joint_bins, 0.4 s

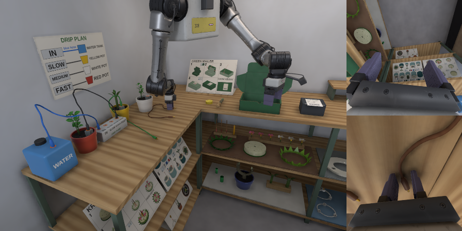R joints -9 8 -122 83 -12 -81 91, -214 -5 15, 1 0 -100, -55 83 0, 30. L joints 43 9 -64 85 42 -98 62, 478 -10 221, 0 0 -100, 0 -100 0, 94. Torso joints 601. Camera 755 -914 551, -66 63 -41, 71 70 -6

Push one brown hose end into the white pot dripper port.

128 128 128 126 128 130 128 1 128 128 128 128 128 128 128 255 128
